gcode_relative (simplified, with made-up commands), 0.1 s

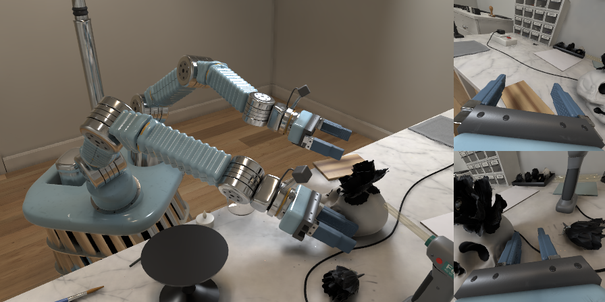R 728 -535 34, 91 -15 -37, -17 -99 0, 36. L 728 -231 69, 94 -22 -26, -23 -97 0, 94. Camera 634 -1156 547, -18 86 -48, 98 19 -3

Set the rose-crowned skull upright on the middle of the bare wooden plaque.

T1 G91 G1 X2.1 Y7.4 Z-0.3 A0.0 B0.0 C1.4 S35.8
T2 G91 G1 X4.0 Y-1.6 Z-2.7
